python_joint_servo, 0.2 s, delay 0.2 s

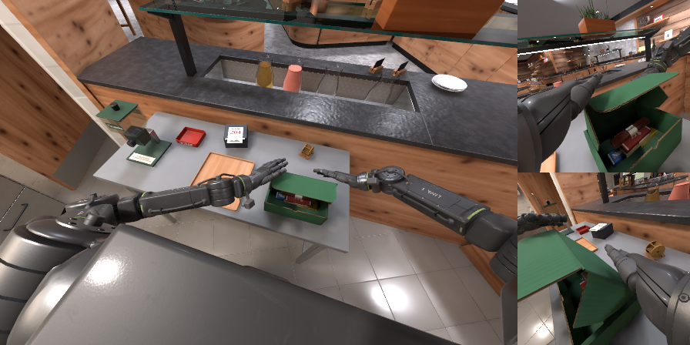R joints 64 45 -97 75 -33 45 150, 484 -118 938, -54 56 -62, 77 63 -10, 25, tips 47 87 62, 23 121 81, 4 129 85, -15 122 82, -33 103 71. L joints 15 51 -54 126 -1 -28 79, 421 51 989, 21 -62 -76, -89 19 -40, 24, tips 47 -87 63, 22 -118 85, 4 -129 86, -15 -122 82, -34 -103 72. Torso joints 843. Base. Head 17 56. Camera 122 21 1502, 53 17 -83, 30 -95 0
right.servo_j([1.115, 0.779, -1.691, 1.307, -0.578, 0.789, 2.621])
right.gripper.move(0.025)
right.move_thumb(0.047, 0.087, 0.062)
right.move_index(0.023, 0.121, 0.081)
right.move_middle(0.004, 0.129, 0.085)
right.move_ring(-0.015, 0.122, 0.082)
right.move_little(-0.033, 0.103, 0.071)
left.servo_j([0.264, 0.884, -0.948, 2.202, -0.024, -0.496, 1.374])
left.gripper.move(0.024)
left.move_thumb(0.047, -0.087, 0.063)
left.move_index(0.022, -0.118, 0.085)
left.move_middle(0.004, -0.129, 0.086)
left.move_ring(-0.015, -0.122, 0.082)
left.move_little(-0.034, -0.103, 0.072)
torso.move(0.843)
base.move(0.000, 0.000, 0.000)
head.move(0.305, 0.974)

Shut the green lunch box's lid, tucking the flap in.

right.servo_j([1.189, 0.579, -1.789, 1.079, -0.708, 0.968, 2.587])
right.move_thumb(0.047, 0.087, 0.063)
right.move_little(-0.033, 0.103, 0.072)
left.servo_j([0.142, 0.700, -1.029, 2.303, -0.428, -0.804, 1.170])
left.move_index(0.022, -0.120, 0.081)
left.move_middle(0.004, -0.128, 0.086)
left.move_ring(-0.014, -0.122, 0.081)
left.move_little(-0.033, -0.102, 0.072)
